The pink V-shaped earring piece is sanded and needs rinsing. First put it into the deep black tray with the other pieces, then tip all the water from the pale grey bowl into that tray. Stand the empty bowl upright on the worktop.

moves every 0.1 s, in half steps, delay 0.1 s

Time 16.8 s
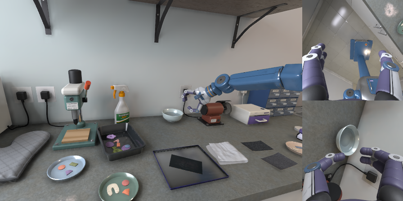C516 R555569451442562552454422542032t500475630i512524630m488524630e626513347 L443522250500600500557500582126t500575645i512426647m488426647e513467200

hold
Rt500499502i500502502m500502502
Rt500490510i500511510m500511510
Rt500472517i500529517m500529517
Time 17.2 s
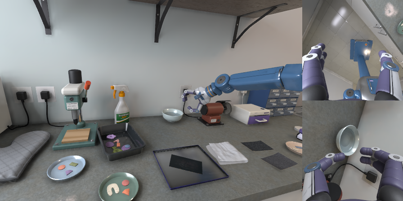C516 R555569451442562552454422541034t500474631i512525632m488525632e626513347 L443522250500600500557500582126t500575645i512426647m488426647e513467200

Rt500463515i500542514m500542514
Rt500465507i500537506m500537506
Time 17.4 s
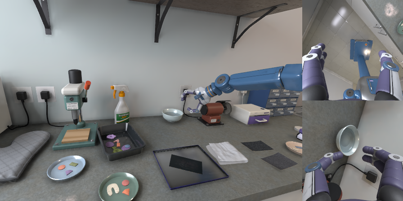C516 R555569451442562552454422541069t500457644i512543644m488543644e626513347 L443522250500600500557500582126t500575645i512426647m488426647e513467200

Rt500477500
Rt500486498i500510499m500510499
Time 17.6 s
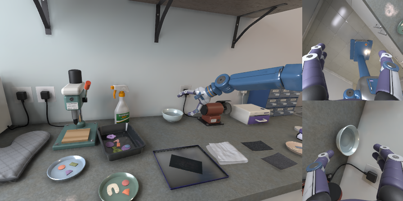C516 R555569451442562552454422541117t500434648i512568648m488568648e626513347 L443522250500600500557500582126t500575645i512426647m488426647e513467200

hold
Rt500497499
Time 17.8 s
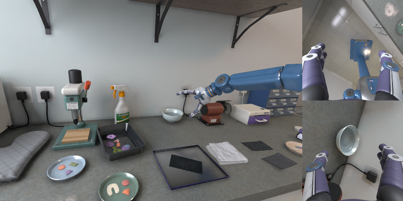C516 R555569451442562552454422541126t500425646i512574647m488574647e626513347 L443522250500600500557500582126t500575645i512426647m488426647e513467200

R509502484t500510500i500489500m500489500
R508516488t500512500i500487500m500487500
